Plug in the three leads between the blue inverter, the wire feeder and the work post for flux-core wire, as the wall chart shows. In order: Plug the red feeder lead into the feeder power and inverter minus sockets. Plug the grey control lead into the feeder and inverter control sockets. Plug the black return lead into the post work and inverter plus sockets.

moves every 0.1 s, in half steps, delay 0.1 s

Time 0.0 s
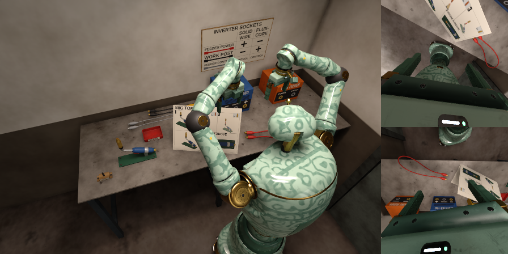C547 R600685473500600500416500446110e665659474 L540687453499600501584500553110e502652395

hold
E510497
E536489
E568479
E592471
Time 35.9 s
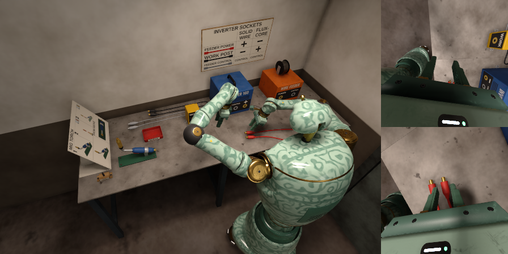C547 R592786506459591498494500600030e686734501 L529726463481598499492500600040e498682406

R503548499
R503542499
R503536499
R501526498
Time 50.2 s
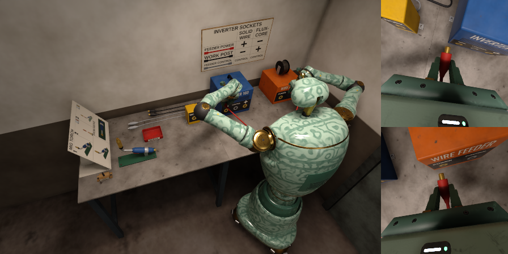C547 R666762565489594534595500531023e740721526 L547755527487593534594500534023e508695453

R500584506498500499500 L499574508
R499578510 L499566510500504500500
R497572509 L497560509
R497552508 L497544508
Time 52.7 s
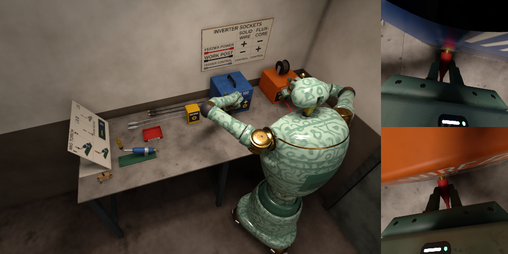C547 R663785577490594532595500531023e734732530 L556785543489594533595500531023e517710475

R491498527 L494500525
R490500528 L494502525
L495502521
hold
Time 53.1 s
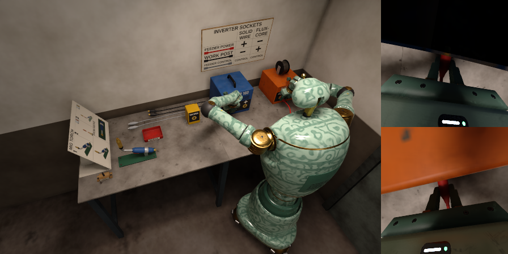C547 R663785579490594531595500531023e733732530 L556785544489594533595500531023e517711476

hold
R496498513 L497500514
R497498508 L499500508
R499498502 L502500501
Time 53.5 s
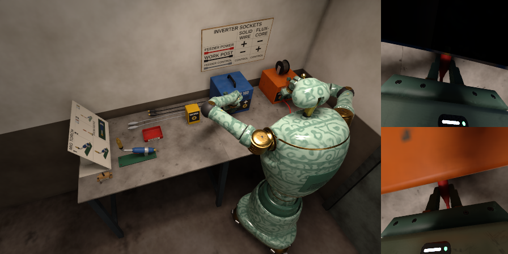C547 R663785579490594532595500531023e733732530 L556785544489594533595500531023e517710475

R501498496 L504500495
R501498496
hold
hold
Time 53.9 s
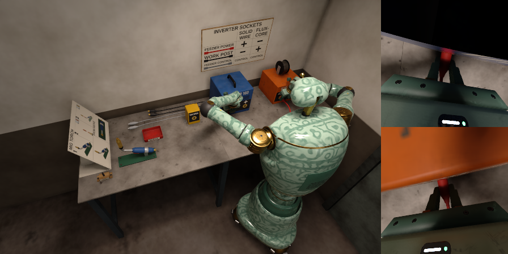C547 R663785579489594533595500531023e734732529 L556785544489593534595500531023e516710475

R501498496500500500514 L504500495499502497514
hold
R501498498 L501498498500500500500
hold
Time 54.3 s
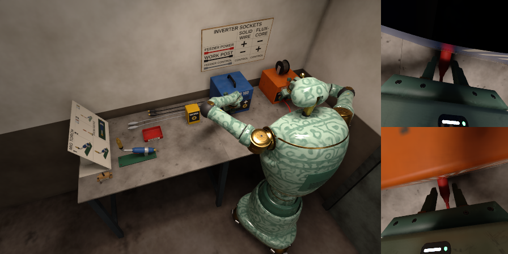C547 R663785578489594533595500531037e734732529 L556785544490594534595499531037e516710475

hold
R500500500 L500500500
R501492498 L500494500
R502482494 L501488498
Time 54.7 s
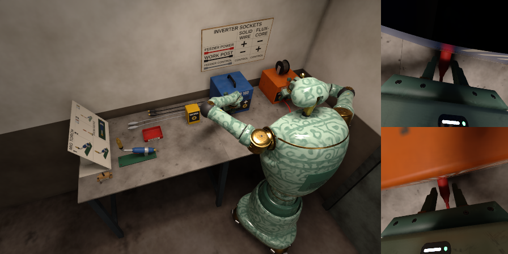C547 R663785578489594533595500531037e734732529 L556785544489594534595500531037e516710475

R504462489 L503472492
R504442480500498500500 L504456482
R497426472498488499500 L499442477500494500500
R486414468496474499500 L488434473498486499500
